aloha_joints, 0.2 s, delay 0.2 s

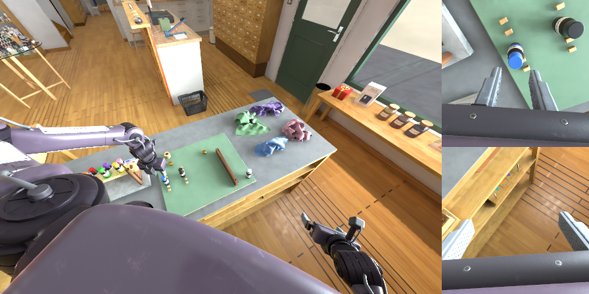R joints -46 19 7 135 -13 -49 27, 369 -259 193, 64 0 -77, 1 -100 0, 110. L joints 68 91 -105 108 -54 -10 123, 306 451 133, 1 0 -100, 34 -94 0, 36. Torso joints 891. Base. Camera 120 33 795, 56 25 -79, 41 -91 0
[1.186, 1.588, -1.824, 1.878, -0.946, -0.176, 2.146, 0.32, -0.796, 0.328, 0.120, 2.365, -0.221, -0.853, 0.479, 1.00, 0.891, 0.000, 0.000, 0.000]

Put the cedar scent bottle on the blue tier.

[1.144, 1.534, -1.849, 1.818, -0.876, -0.175, 2.137, 0.32, -0.795, 0.328, 0.119, 2.364, -0.221, -0.854, 0.479, 1.00, 0.891, 0.000, 0.000, 0.000]
